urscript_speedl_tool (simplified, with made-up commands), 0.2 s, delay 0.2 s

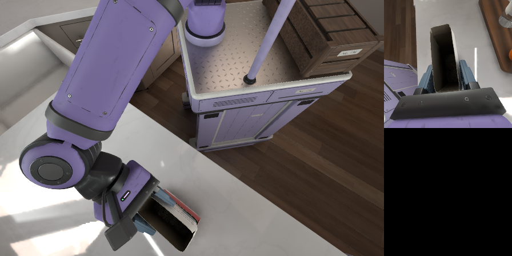R -67 355 -25, 60 67 -44, -59 0 -81, 48. Camera 569, 0 92 40, 100 0 0

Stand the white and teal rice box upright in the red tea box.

speedl(in_tool([-0.017, 0.001, 0.017, -0.01, -0.02, -0.01]), a=5)
rq_move(133)
